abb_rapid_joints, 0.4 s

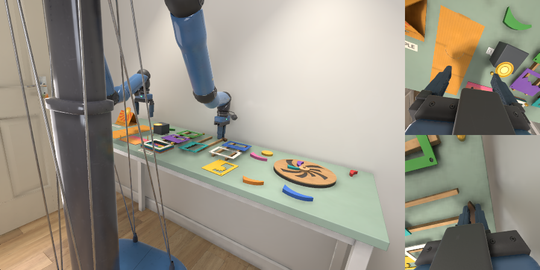R joints -1 32 55 0 -87 -73, 620 -207 20, 0 0 -100, 96 -27 0, 15. L joints 5 13 101 0 -114 -5, 504 251 113, 0 0 -100, 0 -100 0, 94. Torso joints 721. Base. Camera -563 -552 379, 89 35 -28, 38 -92 6
T_ROB_R: MoveAbsJ [-1.0,32.2,54.7,0.0,-86.9,-73.4], vmax, fine, tool0;
T_ROB_R: g_MoveTo 15.4;
T_ROB_L: MoveAbsJ [4.8,13.4,100.7,0.0,-114.1,-4.8], vmax, fine, tool0;
T_ROB_L: g_MoveTo 94.0;
Set_torso [721.3];
Set_base [0.0,0.0,0.0];

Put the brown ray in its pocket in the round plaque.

T_ROB_R: MoveAbsJ [0.8,29.4,66.6,0.2,-95.9,-71.6], vmax, fine, tool0;
T_ROB_R: g_MoveTo 12.0;
Set_base [-0.1,-0.1,0.0];
